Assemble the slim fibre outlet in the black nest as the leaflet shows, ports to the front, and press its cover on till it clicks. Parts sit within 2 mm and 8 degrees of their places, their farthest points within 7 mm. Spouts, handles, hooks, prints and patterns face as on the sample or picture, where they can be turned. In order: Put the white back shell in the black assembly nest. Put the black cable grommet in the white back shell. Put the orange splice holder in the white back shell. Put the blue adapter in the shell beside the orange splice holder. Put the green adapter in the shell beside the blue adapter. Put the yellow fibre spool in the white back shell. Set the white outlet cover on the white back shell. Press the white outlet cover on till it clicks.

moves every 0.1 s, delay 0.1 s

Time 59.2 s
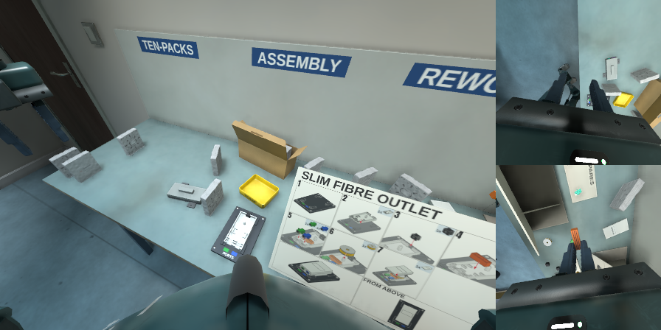C543 R623570301501600500542499591010e636543232 L406554319500600500564500577044e371529259 E500543

R443492506500500501497
R444492506500500501497
R444492505500500501497e495481532 Le500500499
R444492505500500501497
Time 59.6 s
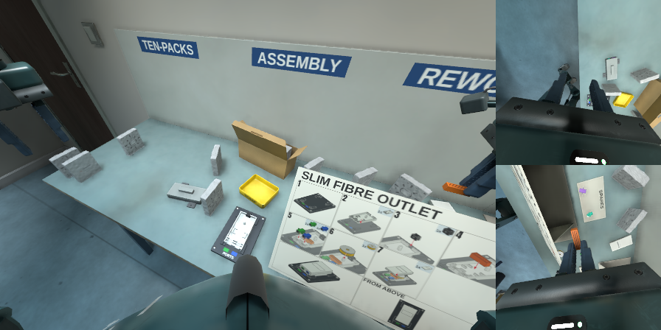C543 R599567303500600500542500591010e636538242 L406554319500600500564500577044e371529259 E500543

R444491506500500500497
R443492506500500500497
R444492506500500501497
R444492505500500501497e477473540
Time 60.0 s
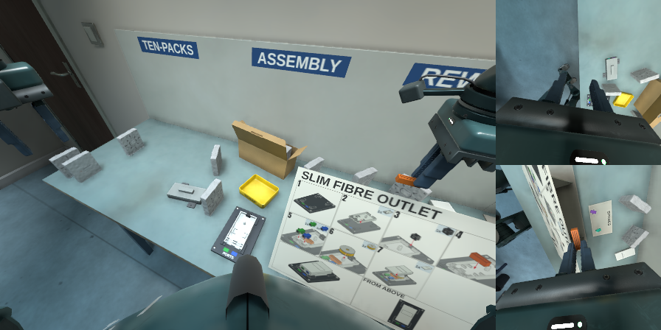C543 R576564306501600500542499591010e631528259 L406554319500600500564500577044e371529259 E500543

R444492505500500501497
R444491505500500501497
R444492506500500501497
R445492506500500501497
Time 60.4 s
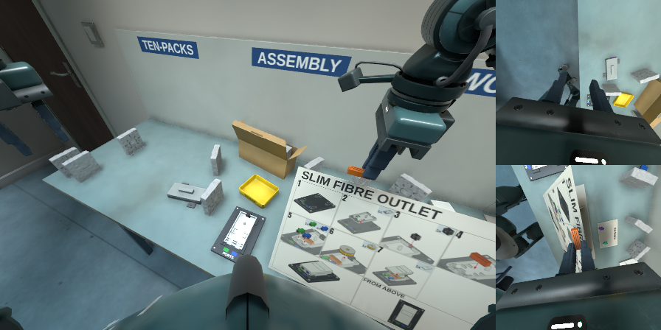C543 R552560307500600500542500591010e620517276 L406554319500600500564500577044e371529259 E500543

R445492505500500500497e457478532
R444491505500500500497e454478528
R444491506500500501497e452482525
R444492505500500501497
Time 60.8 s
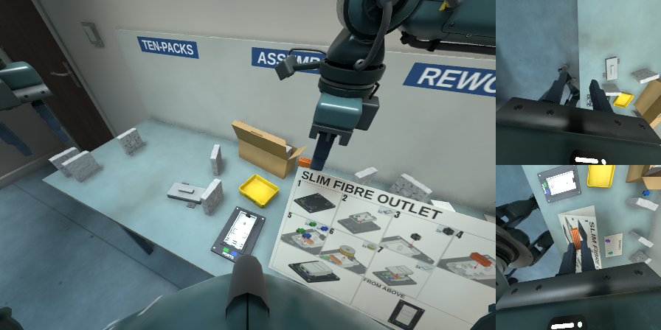C543 R529557310501600500542500591010e601508290 L406554319500600500564500577044e371529259 E500543

R447495505501500501497
R451499505501500500497
R460510504500500500497
R471523503500500501497
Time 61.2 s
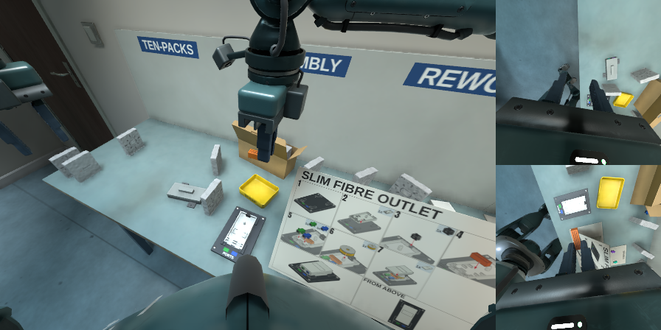C543 R506555312500600500542500591010e580504299 L406554319500600500564500577044e371529259 E500543

R484537502500500501497
R494548501500500501497e494517510
R499554501500500500497
R500556501501500500497
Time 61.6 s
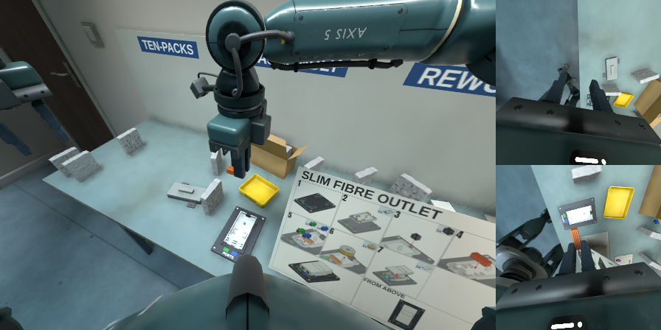C543 R498569312500600500542500591010e573509303 L406554319500600500564500577044e371529259 E500543

R500556500501500500497
R500556500500500500497
R500556500
R500556500500500501497
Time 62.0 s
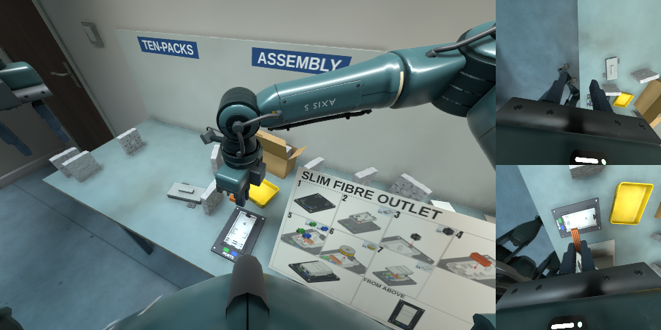C543 R498593312500600500542500591010e571519308 L406554319500600500564500577044e371529259 E500543

R500552500500500501497
R500546501500500500497e492523505
R500535501e492515503
R500523500501500500497e494512502
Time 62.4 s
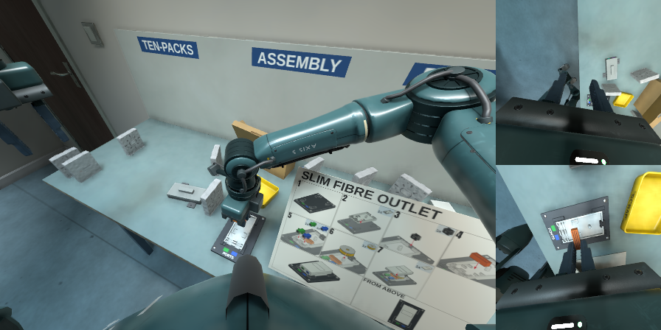C543 R498615312500600499542501591010e568531311 L406554319500600500564500577044e371529259 E500543

R500512500501500500497e498507501
R500505500500500500497
R500501501500500500497
R500499500500500500497
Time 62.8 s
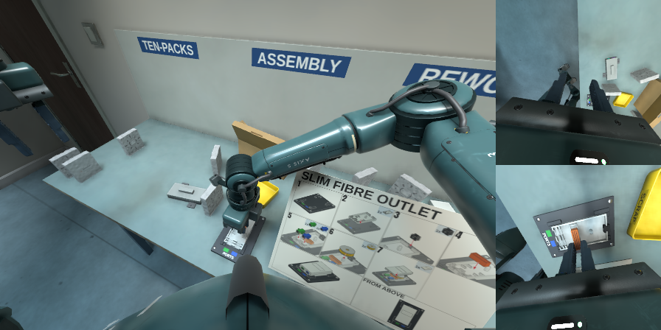C543 R498622312500600500542500591010e566535311 L406555319500600500564500577044e371529259 E500543

R500499500500500500497
R500500500500500500497
R500500500500500500497
R500500500500500500497
R500500500500500500497
R500500500500500500497
R500500500500500500497
R500500500500500500497
R500500500500500500497
R500500500500500500497
R500502500500500500497
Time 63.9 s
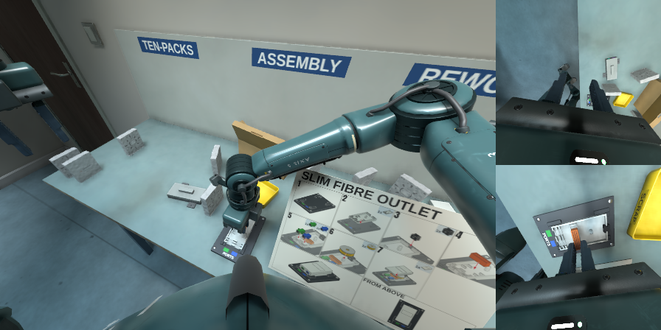C543 R498622312500600500542500591010e566535311 L406555319500600500564500577044e371529259 E500543

R499507499500500501497
R499510498500500501497
R500511498500500500497
R500509499500500500497
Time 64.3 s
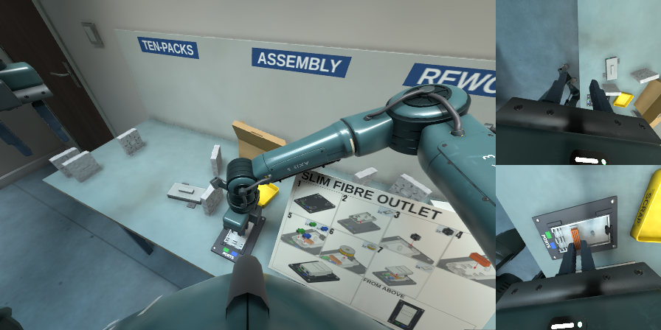C543 R497624312499600500542500591010e566536311 L406555319500600500564500577044e371529259 E500543

R500506499500500500497
R501504499500500500497
R501504499500500500497
R501504499500500500497
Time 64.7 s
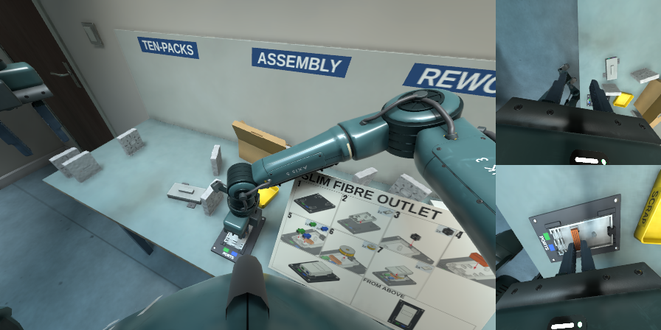C543 R498627311499600500542500591010e566538312 L406555319500600500564500577044e371529259 E500543

R500505500500500500497
R500507500
R500508500500500500497
R501508500
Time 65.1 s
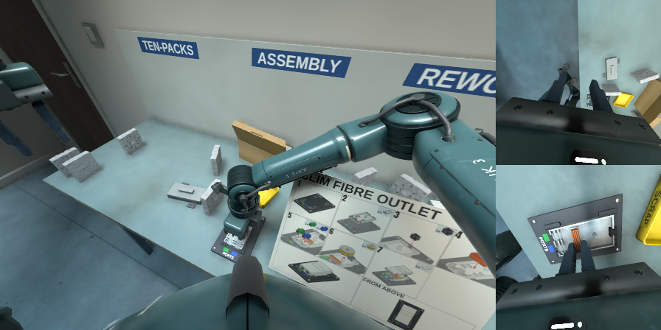C543 R497628312499600500542500591010e565539312 L406555319500600500564500577044e371529259 E500543

R501508500
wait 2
R501503500
R500500500
hold
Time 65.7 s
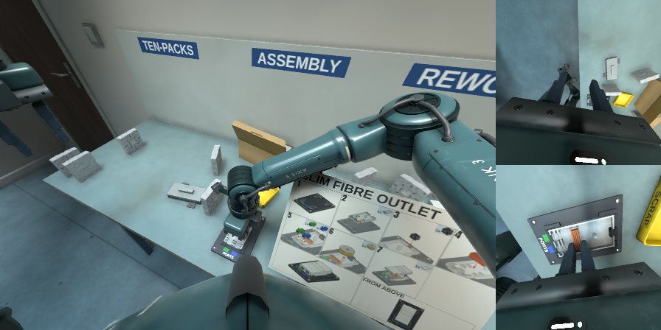C543 R497628312499600501542500591010e565539312 L406555319500600500564500577044e371529259 E500543

R500500500500500500510
R500500500500500500509
hold
hold
